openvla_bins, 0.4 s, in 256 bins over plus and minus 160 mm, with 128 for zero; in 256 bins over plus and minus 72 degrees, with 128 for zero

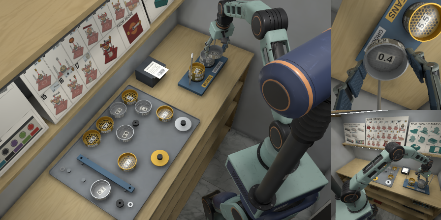R 248 -297 1583, -4 47 88, -95 24 -18, 78. Base. Camera 1252, 0 -59 -81

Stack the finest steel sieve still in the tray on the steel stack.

112 113 150 129 130 131 133 128 128 128
